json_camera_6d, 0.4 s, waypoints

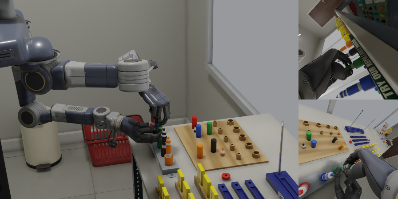R 38 76 1745, 4 91 41, 77 23 -59, 6, tips 15 36 123, 24 58 125, 6 58 125, -10 43 56, -22 42 51. L 36 125 1766, 100 -2 8, -8 -40 91, 12, tips 15 -33 125, 24 -60 125, 6 -61 125, -10 -43 56, -22 -42 51. Base. Camera 905, -4 -91 -41
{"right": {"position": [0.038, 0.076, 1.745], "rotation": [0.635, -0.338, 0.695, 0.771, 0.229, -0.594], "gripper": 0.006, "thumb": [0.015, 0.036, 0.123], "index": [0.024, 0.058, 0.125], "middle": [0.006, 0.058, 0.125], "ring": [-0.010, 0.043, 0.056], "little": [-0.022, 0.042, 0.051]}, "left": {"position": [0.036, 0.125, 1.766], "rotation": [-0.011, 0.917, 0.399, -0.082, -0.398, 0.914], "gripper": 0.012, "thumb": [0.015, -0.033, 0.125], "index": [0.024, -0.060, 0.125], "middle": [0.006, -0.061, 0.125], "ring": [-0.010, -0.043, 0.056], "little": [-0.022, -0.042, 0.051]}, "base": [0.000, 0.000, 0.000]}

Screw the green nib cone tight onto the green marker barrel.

{"right": {"position": [0.039, 0.075, 1.746], "rotation": [0.634, -0.335, 0.697, 0.773, 0.229, -0.592], "gripper": 0.000, "thumb": [0.017, 0.048, 0.119], "index": [0.023, 0.051, 0.122], "middle": [0.006, 0.053, 0.122], "ring": [-0.010, 0.043, 0.056], "little": [-0.021, 0.042, 0.051]}, "left": {"position": [0.036, 0.125, 1.767], "rotation": [-0.011, 0.917, 0.399, -0.082, -0.399, 0.913], "gripper": 0.000, "thumb": [0.017, -0.051, 0.118], "index": [0.021, -0.048, 0.121], "middle": [0.006, -0.053, 0.121], "ring": [-0.010, -0.043, 0.056], "little": [-0.021, -0.041, 0.051]}, "base": [0.000, 0.000, 0.000]}
